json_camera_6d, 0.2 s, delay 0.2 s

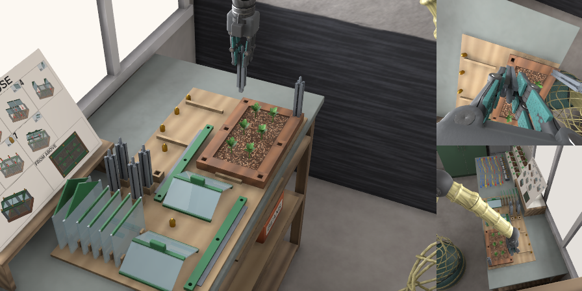R 71 -261 1813, 0 76 65, 91 27 -33, 21. Camera 1188, -1 -76 -65
{"arm": {"position": [0.071, -0.261, 1.813], "rotation": [0.425, -0.585, 0.691, 0.905, 0.273, -0.326], "gripper": 0.021}}

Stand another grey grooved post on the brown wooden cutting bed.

{"arm": {"position": [0.085, -0.243, 1.846], "rotation": [0.425, -0.592, 0.685, 0.905, 0.270, -0.328], "gripper": 0.000}}
